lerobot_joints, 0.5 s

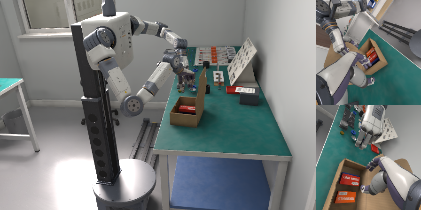R joints 29 17 -46 118 34 -81 -10, 450 26 172, 17 -2 -99, 40 92 5, 57, tips 15 11 124, 24 83 125, 7 82 126, -10 40 66, -21 39 59. L joints 50 68 -70 126 82 -46 -45, 409 174 167, 25 0 -97, 1 100 0, 36, tips 15 -21 125, 24 -72 126, 6 -73 126, -10 -40 67, -22 -39 60. Torso joints 788. Base. Camera 665 -1367 764, -24 86 -44, 97 24 -6
{"right_j1.pos": 28.8, "right_j2.pos": 16.8, "right_j3.pos": -45.5, "right_j4.pos": 117.6, "right_j5.pos": 34.5, "right_j6.pos": -81.1, "right_j7.pos": -9.8, "right_grip.pos": 59, "right_thumb_x.pos": 15.2, "right_thumb_y.pos": 11.0, "right_thumb_z.pos": 124.4, "right_index_x.pos": 23.8, "right_index_y.pos": 82.7, "right_index_z.pos": 125.2, "right_middle_x.pos": 6.5, "right_middle_y.pos": 82.4, "right_middle_z.pos": 125.6, "right_ring_x.pos": -10.0, "right_ring_y.pos": 40.1, "right_ring_z.pos": 66.2, "right_little_x.pos": -21.1, "right_little_y.pos": 39.4, "right_little_z.pos": 59.3, "left_j1.pos": 50.1, "left_j2.pos": 68.2, "left_j3.pos": -70.5, "left_j4.pos": 126.0, "left_j5.pos": 81.6, "left_j6.pos": -46.1, "left_j7.pos": -45.1, "left_grip.pos": 37, "left_thumb_x.pos": 14.8, "left_thumb_y.pos": -21.4, "left_thumb_z.pos": 124.5, "left_index_x.pos": 23.7, "left_index_y.pos": -72.1, "left_index_z.pos": 125.5, "left_middle_x.pos": 5.8, "left_middle_y.pos": -72.6, "left_middle_z.pos": 125.6, "left_ring_x.pos": -10.1, "left_ring_y.pos": -40.3, "left_ring_z.pos": 66.7, "left_little_x.pos": -21.6, "left_little_y.pos": -39.0, "left_little_z.pos": 59.5, "t1.pos": 788.0, "forward.pos": 0.0, "left.pos": 0.0, "turn_left.pos": 0.0}

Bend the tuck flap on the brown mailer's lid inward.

{"right_j1.pos": 29.2, "right_j2.pos": 12.1, "right_j3.pos": -43.5, "right_j4.pos": 125.5, "right_j5.pos": 21.6, "right_j6.pos": -94.5, "right_j7.pos": 11.0, "right_grip.pos": 59, "right_thumb_x.pos": 15.1, "right_thumb_y.pos": 10.5, "right_thumb_z.pos": 124.4, "right_index_x.pos": 23.8, "right_index_y.pos": 83.1, "right_index_z.pos": 125.2, "right_middle_x.pos": 6.5, "right_middle_y.pos": 82.7, "right_middle_z.pos": 125.6, "right_ring_x.pos": -10.1, "right_ring_y.pos": 40.1, "right_ring_z.pos": 65.8, "right_little_x.pos": -20.8, "right_little_y.pos": 39.5, "right_little_z.pos": 59.3, "left_j1.pos": 50.1, "left_j2.pos": 68.2, "left_j3.pos": -70.5, "left_j4.pos": 126.0, "left_j5.pos": 81.6, "left_j6.pos": -46.2, "left_j7.pos": -45.1, "left_grip.pos": 38, "left_thumb_x.pos": 15.0, "left_thumb_y.pos": -20.8, "left_thumb_z.pos": 124.9, "left_index_x.pos": 23.7, "left_index_y.pos": -72.2, "left_index_z.pos": 125.5, "left_middle_x.pos": 5.8, "left_middle_y.pos": -72.6, "left_middle_z.pos": 125.6, "left_ring_x.pos": -9.7, "left_ring_y.pos": -40.4, "left_ring_z.pos": 67.3, "left_little_x.pos": -20.8, "left_little_y.pos": -39.5, "left_little_z.pos": 59.1, "t1.pos": 787.9, "forward.pos": 0.0, "left.pos": 0.0, "turn_left.pos": 0.0}
